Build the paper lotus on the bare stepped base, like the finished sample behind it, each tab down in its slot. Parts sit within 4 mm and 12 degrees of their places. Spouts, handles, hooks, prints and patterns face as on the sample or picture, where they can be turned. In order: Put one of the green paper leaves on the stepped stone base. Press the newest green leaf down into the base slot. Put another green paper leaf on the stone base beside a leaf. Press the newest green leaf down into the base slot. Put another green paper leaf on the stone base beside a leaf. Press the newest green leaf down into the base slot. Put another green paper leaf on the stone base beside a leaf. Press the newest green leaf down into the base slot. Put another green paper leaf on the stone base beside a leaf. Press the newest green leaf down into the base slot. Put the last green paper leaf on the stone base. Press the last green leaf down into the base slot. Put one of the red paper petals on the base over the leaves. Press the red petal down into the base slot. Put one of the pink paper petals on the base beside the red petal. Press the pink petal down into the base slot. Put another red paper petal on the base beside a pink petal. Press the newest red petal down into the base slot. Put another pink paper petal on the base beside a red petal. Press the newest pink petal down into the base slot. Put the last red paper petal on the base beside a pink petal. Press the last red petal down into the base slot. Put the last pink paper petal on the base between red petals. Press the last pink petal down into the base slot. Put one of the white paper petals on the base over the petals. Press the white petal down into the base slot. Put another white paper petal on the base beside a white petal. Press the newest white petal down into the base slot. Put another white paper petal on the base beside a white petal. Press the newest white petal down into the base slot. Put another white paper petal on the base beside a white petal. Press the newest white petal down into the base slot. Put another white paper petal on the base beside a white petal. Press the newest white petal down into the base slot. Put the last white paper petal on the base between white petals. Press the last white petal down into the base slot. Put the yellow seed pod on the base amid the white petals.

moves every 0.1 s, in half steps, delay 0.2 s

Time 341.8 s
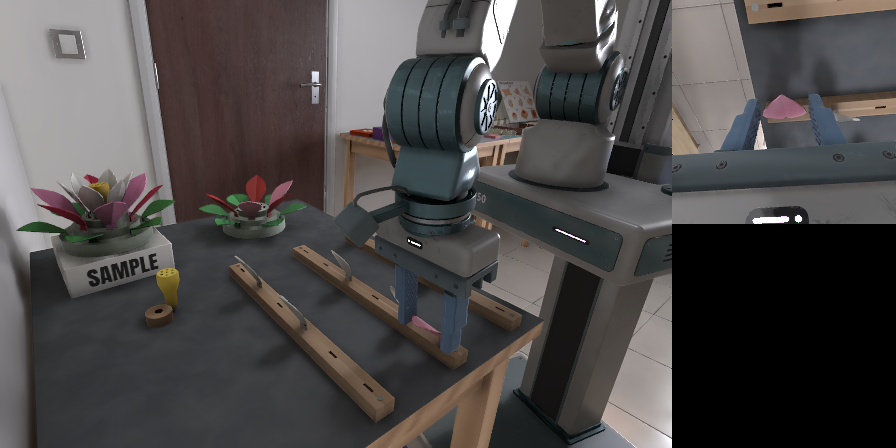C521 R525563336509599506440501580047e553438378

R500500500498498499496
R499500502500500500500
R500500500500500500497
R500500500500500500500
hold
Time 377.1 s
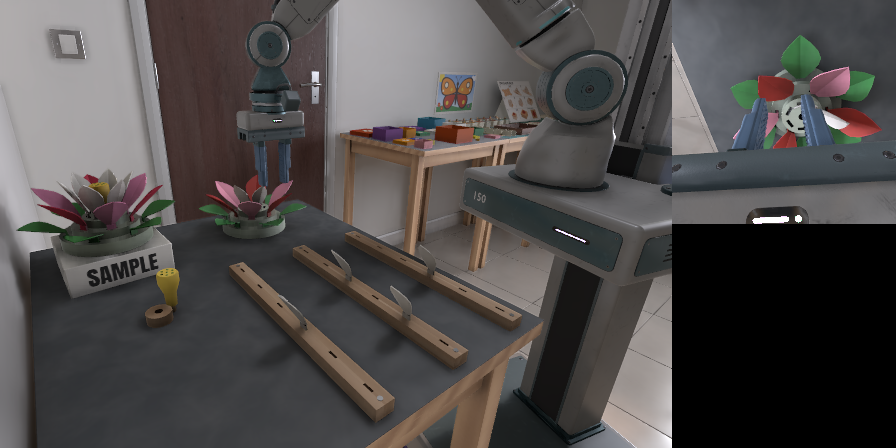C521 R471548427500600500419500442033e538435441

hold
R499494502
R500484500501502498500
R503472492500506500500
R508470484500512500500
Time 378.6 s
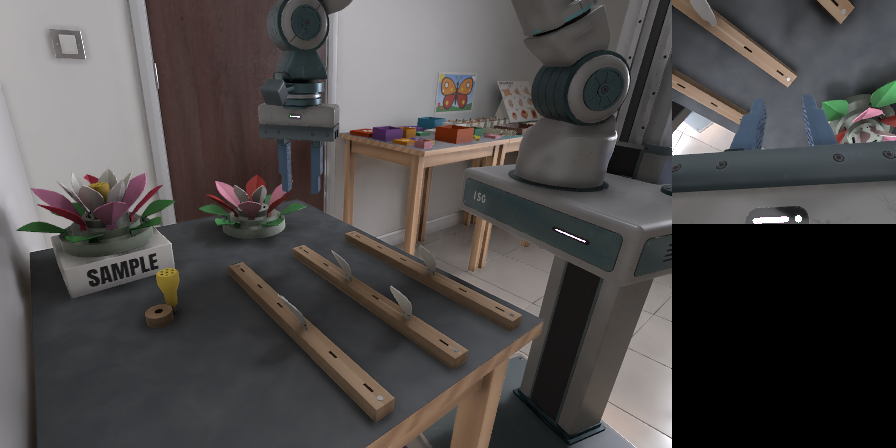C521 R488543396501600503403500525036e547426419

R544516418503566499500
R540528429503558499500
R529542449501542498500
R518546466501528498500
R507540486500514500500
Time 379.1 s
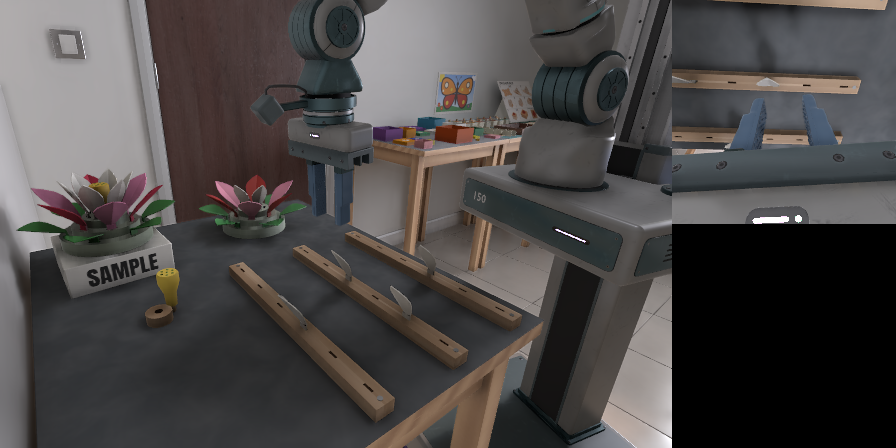C521 R500547375504600504433500574036e551426404

R502530494
R500518500
R500508500
hold
hold
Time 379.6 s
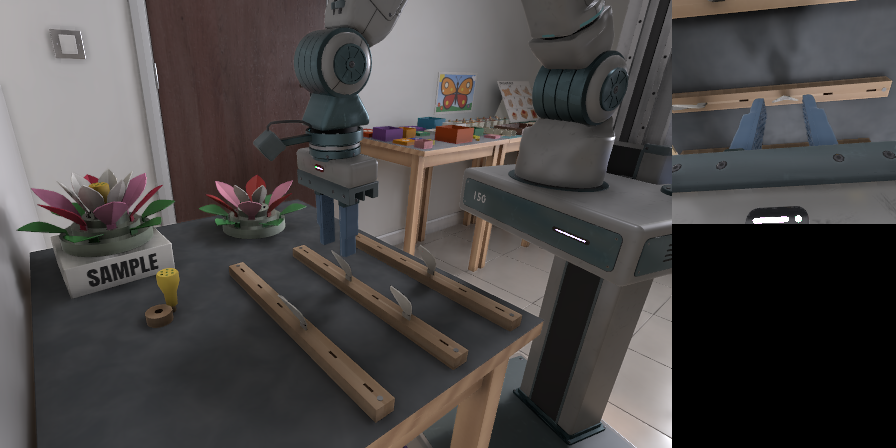C521 R501555372505600504440500580036e548431398

hold
R499506502498502499500
R501514504
R501522504
R501524503499500502500
R502522501
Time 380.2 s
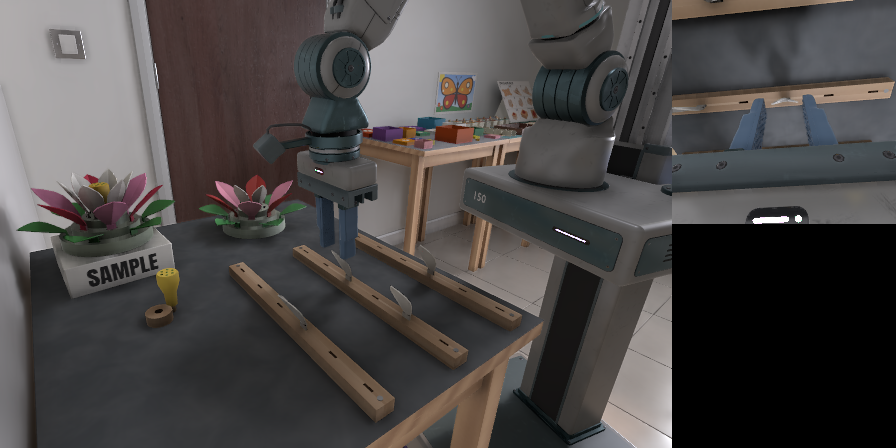C521 R501557372505600503441501580036e547431399

R502518501
R500514500
R500508500
hold
R500500500
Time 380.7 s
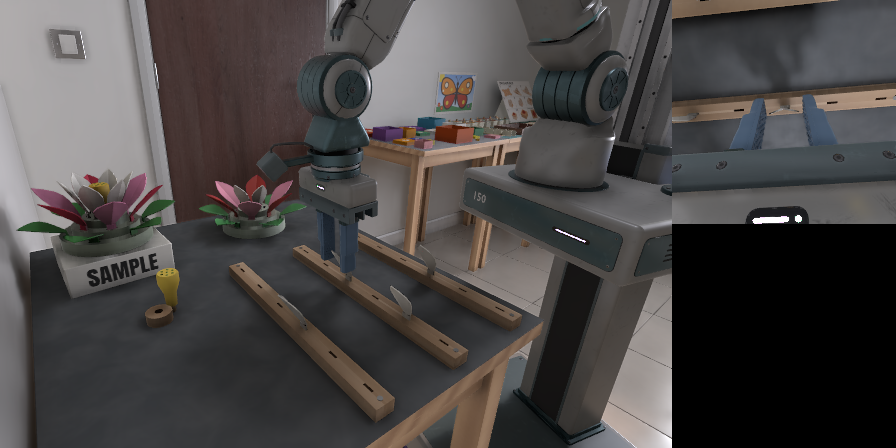C521 R501562372504600503441500580036e545434397

R500500500500500500497
R500500500500500500496
hold
R500500500500500500497
hold
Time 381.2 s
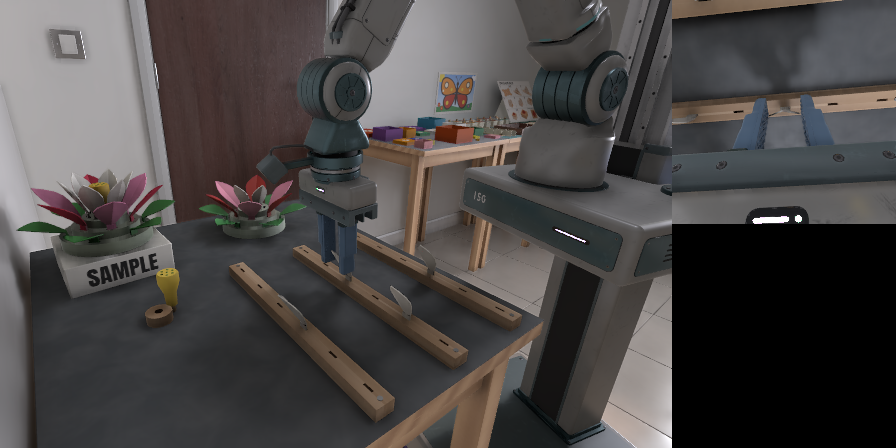C521 R501562372504600503441500580032e544434397

hold
hold
hold
R500500500500500500497
R500500500500500500496
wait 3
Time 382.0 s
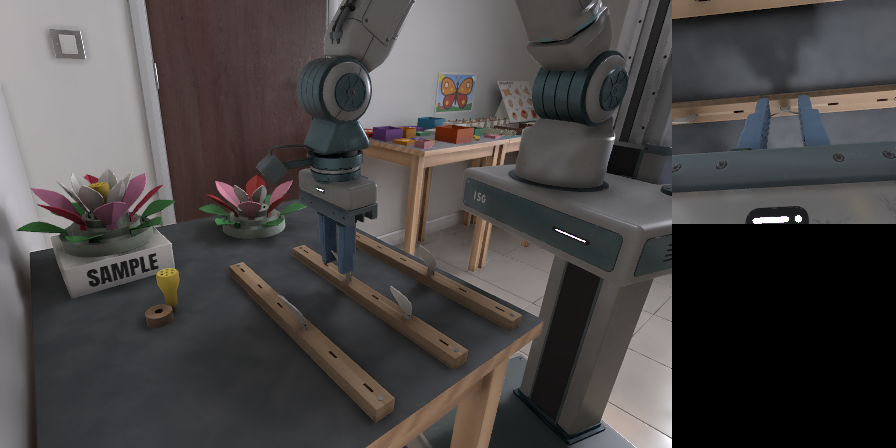C521 R501562372504600503441500580027e544434397

R500494500
R499484502
R499460504500506500500
R497438508500514500500
R492416516500528500500
R487406525500542500500
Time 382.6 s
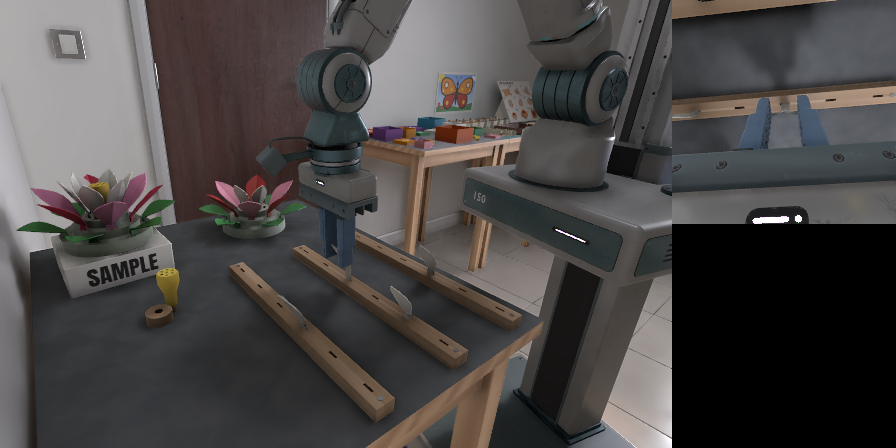C521 R501559373504600503442500581026e546432398

R482410534500556500500
R480426539499566502500
R478454543499572502500
R478478543500574500500
R476494543500574500500
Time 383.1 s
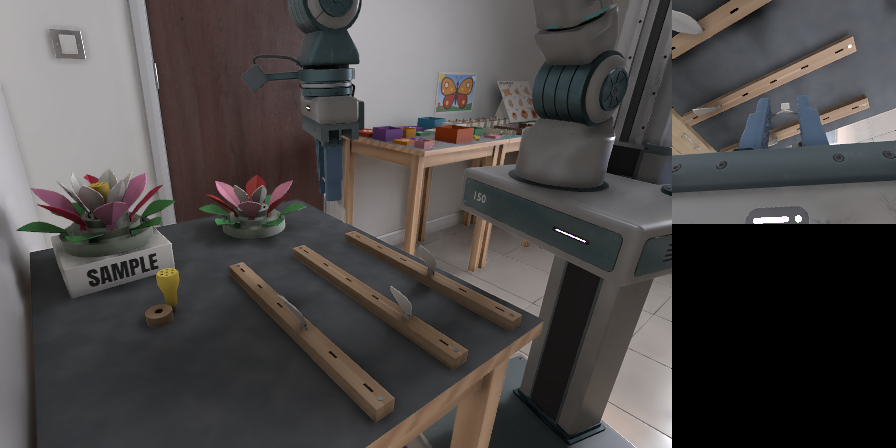C521 R498537380504600500479501598026e557423405

R476498543502572501500
R478500543502572501500
R478500543502572501500
R478500543501572503500
R478500543501572503500
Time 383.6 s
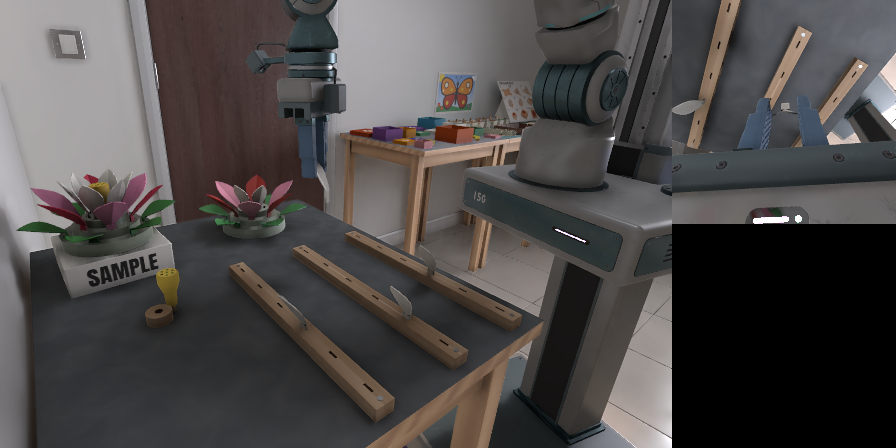C521 R492534391503600498543500590026e558422406

R478500543502574501500
R478500543502574501500
R478500543502572501500
R478500543501572503500
R478500545502572501500
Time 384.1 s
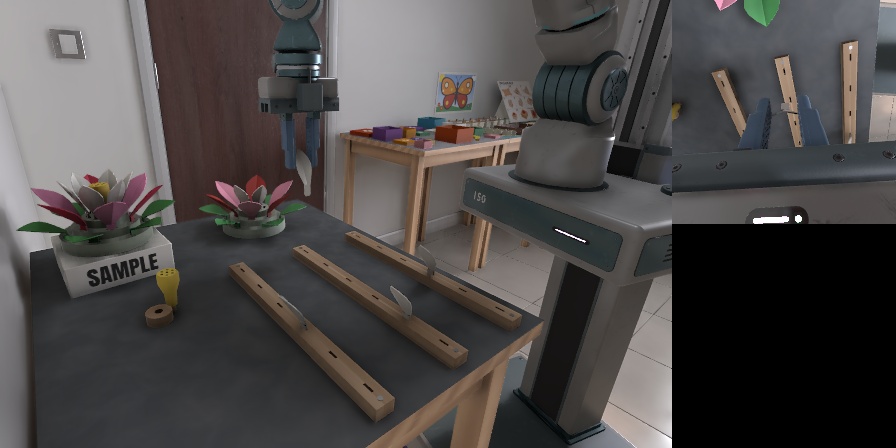C521 R486534402501600497590500544026e555424405

R478500545502574501500
R478500543500574500500
R478500543500572500500
R478500545502572501500
R478500545502572501500
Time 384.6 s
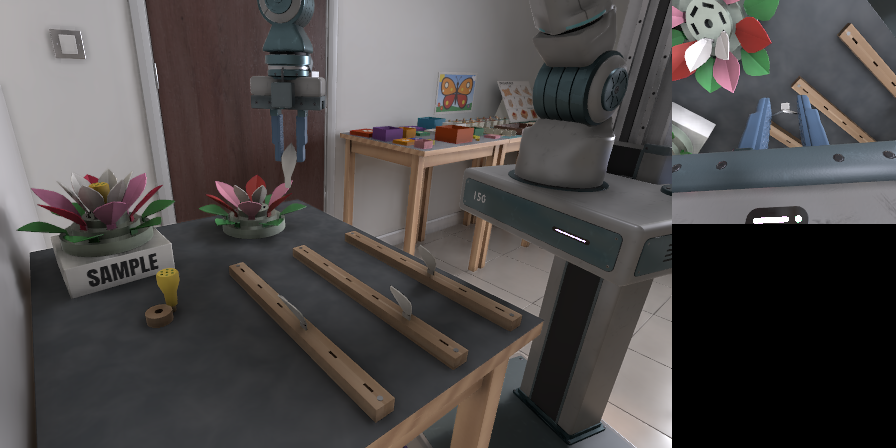C521 R480534413500600498598500480026e552426404

R478500543502574501500
R480502544502574501500
R478508543502572501500
R480518544500570500500
R482536540500566500500
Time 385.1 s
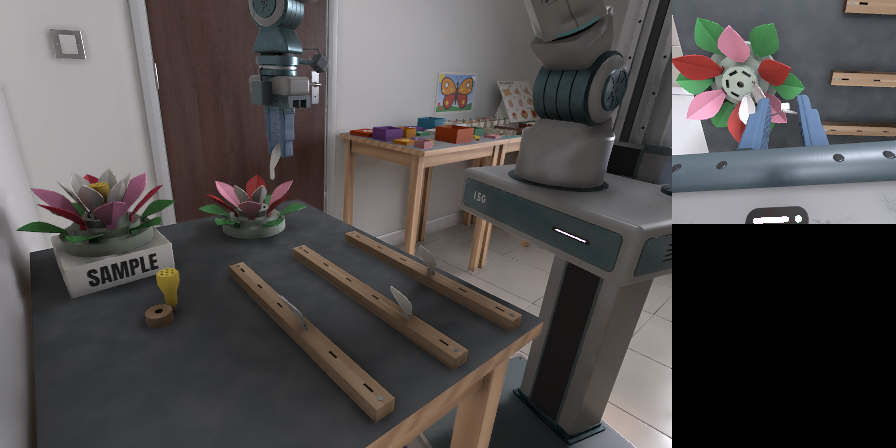C521 R474534425499600499565500424026e546431401

R484550534500558500500
R487558525502544501500
R492556516500528500500
R497544508500514500500
R499530504
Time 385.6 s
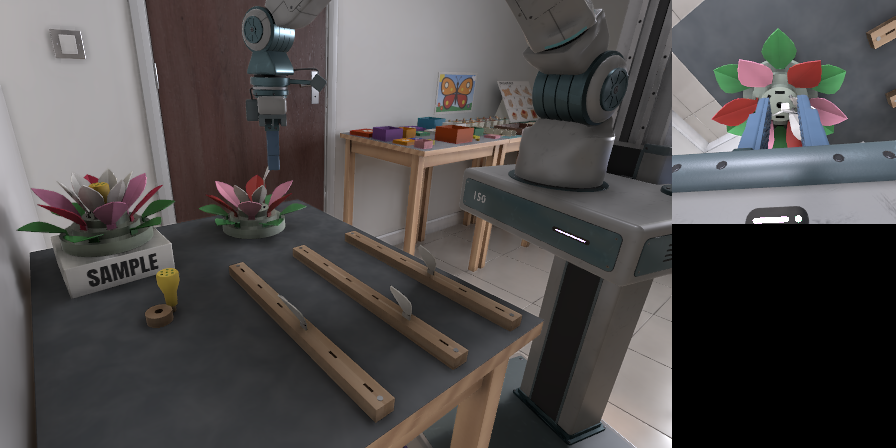C521 R469544434499600499515499401026e536440400

R500516500
R500506500
R500502500
hold
hold
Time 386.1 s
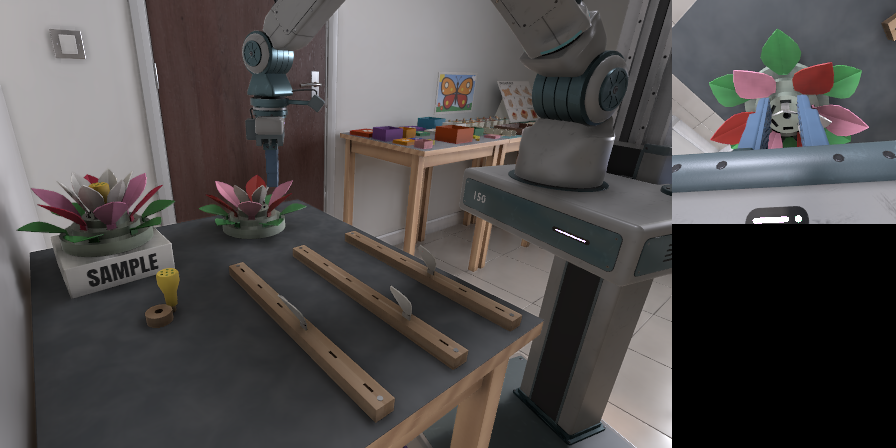C521 R469551435499600499509499400026e533444400

hold
R502502501
R502506501499500502500
R500508500
R500508500
R501508498
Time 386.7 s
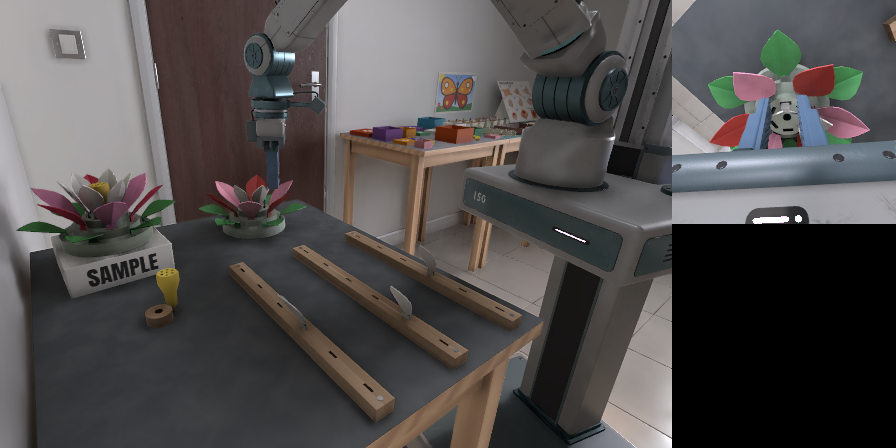C521 R469552435498600499509499400026e533444400

R501508498
hold
R500504500500498500507
hold
R499500502500500500500
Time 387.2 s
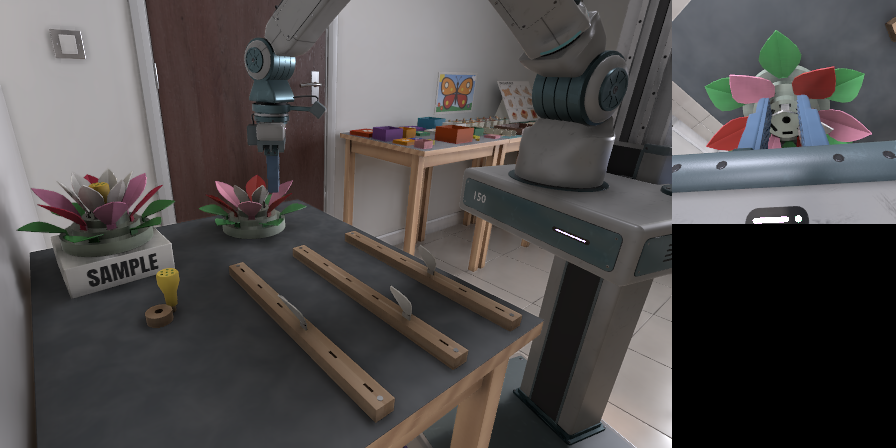C521 R469554435498600499509499400026e532445400

hold
R500498500
R500486500
R500472500
R502460507
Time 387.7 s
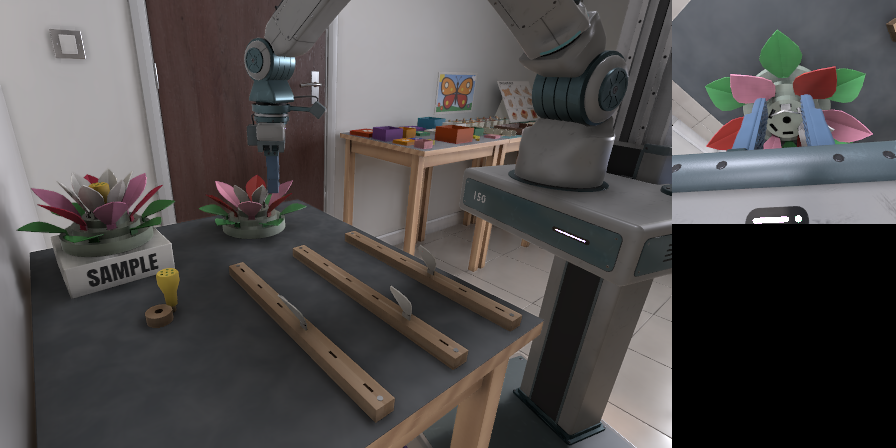C521 R469554435498600499510499400033e532445400

R505458515
R507470522501502498500
R510488525
R507500522501500498500
R505502515501500498500
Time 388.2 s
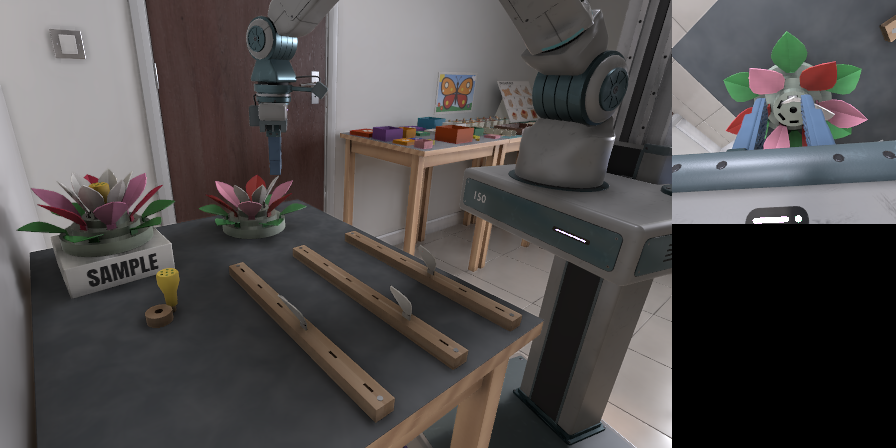C521 R470545438499600499509499400033e535441401

R504502506
hold
R500500500
hold
hold
R500504500
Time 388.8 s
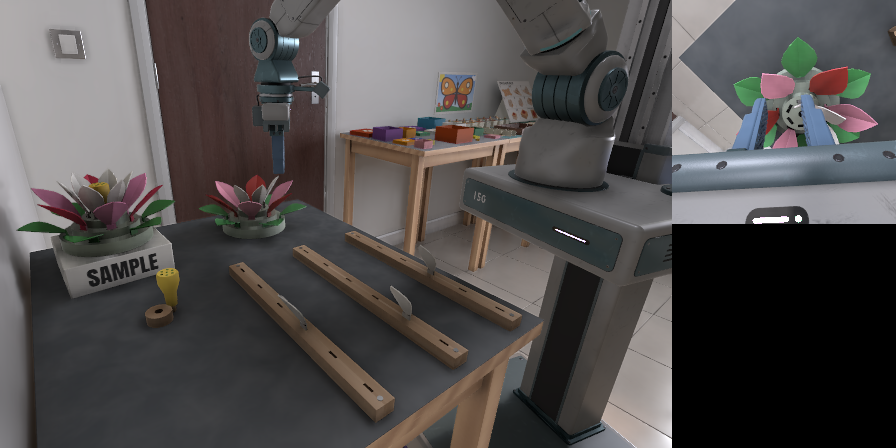C521 R471546441500600500509500400033e535441403

R499506497
R499510497
R498512499
R497514501
R497512501
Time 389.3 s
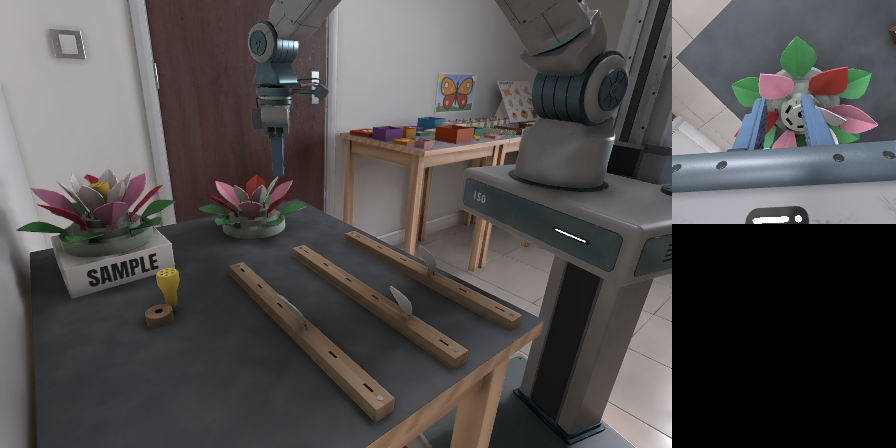C521 R471547441500600500509500400033e534442402

R498508499
hold
hold
R500502500
R500494500
R500484500
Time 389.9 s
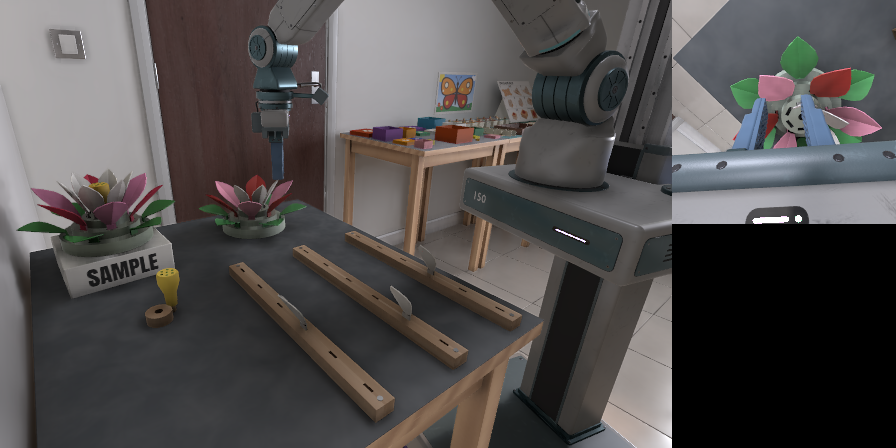C521 R471549441500600500509500400033e533443403

R499474496502494501500
R502470488502486501500
R503478473500472500500
R505492462500458500500
R506500447500444500500
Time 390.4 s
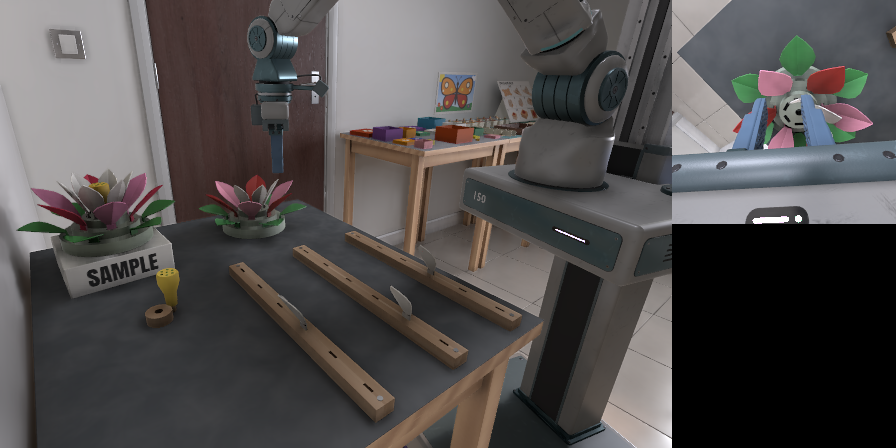C521 R471544440500600500514500401033e536440402

R509500438500434500503
R511500432498428499500
R509500433498426499500
R510500431498426499500
R510500431497428501500
